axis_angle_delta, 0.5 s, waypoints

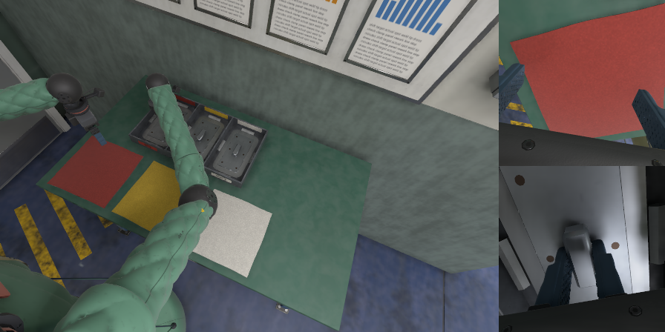R 837 181 826, -1 0 -100, 1 -100 0, 22. L 599 310 942, 0 0 -100, -41 -91 0, 110. Base. Camera 267 -377 1735, 50 13 -86, 40 -91 10

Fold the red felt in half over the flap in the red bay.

right position: 0.0 0.0 1.2; gripper: 4.4
left position: 0.0 0.0 0.0
base: 0.0 0.0 0.0
